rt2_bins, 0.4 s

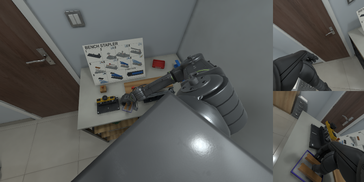R 384 -209 21, -1 0 -100, 86 51 0, 17, tips 12 24 105, 20 54 105, 5 54 105, -8 34 55, -18 33 50. L 462 339 447, 0 0 -100, -100 0 0, 81, tips 13 10 103, 18 -89 104, 3 -90 105, -11 -90 102, -24 -88 86. Base. Camera 103 -46 720, 38 -36 -85, -68 -73 0

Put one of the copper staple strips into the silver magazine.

0 128 128 128 128 128 128 255 128 129 128 128 127 128 129 128 128 128 128 128 128 128 128 128 128 128 128 128 128 0 128 128 128 128 128 128 128 128 128 128 128 128 128 128 128 128 128 128
